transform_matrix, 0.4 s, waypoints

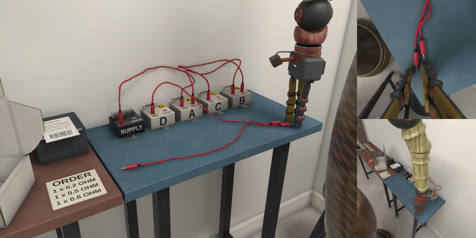R 417 -269 786, 0 0 -100, 81 -58 0, 18. Camera 29 509 1179, 67 -59 -44, -66 -75 -1
matrix: 0.584 0.812 -0.002 0.417 0.812 -0.584 -0.002 -0.269 -0.003 -0.001 -1.000 0.786; gripper: 0.018

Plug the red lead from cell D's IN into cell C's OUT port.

matrix: 0.587 0.809 -0.003 0.441 0.809 -0.587 -0.003 -0.234 -0.004 -0.001 -1.000 0.782
